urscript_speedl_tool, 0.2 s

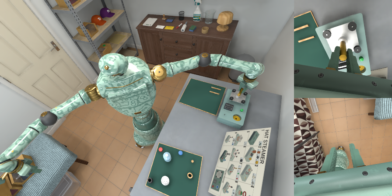R -845 797 104, 0 100 0, -91 0 41, 32. L 515 900 592, 1 100 -1, 49 -1 -87, 17. Base. Camera 1072, -16 81 56, 98 19 0

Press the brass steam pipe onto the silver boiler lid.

speedl(in_tool([0.000, 0.000, 0.000, 0.00, 0.00, 0.00]), a=5) # right
rq_move(181) # right
speedl(in_tool([0.000, 0.000, -0.047, 0.00, 0.00, 0.00]), a=5) # left
rq_move(234) # left
set_base([0.000, 0.000, 0.00])
